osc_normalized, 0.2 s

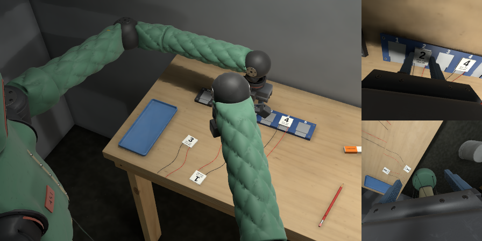R 635 -89 280, 0 0 -100, 0 -100 0, 110. L 856 221 29, 0 0 -100, 71 -71 0, 39. Camera 362 -729 1202, 15 63 -76, 95 -30 -6

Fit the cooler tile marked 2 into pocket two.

[0.000, 0.000, 0.000, 0.000, 0.000, 0.000, -1.00, 0.000, 0.008, -0.012, 0.000, 0.000, 0.000, 0.38]
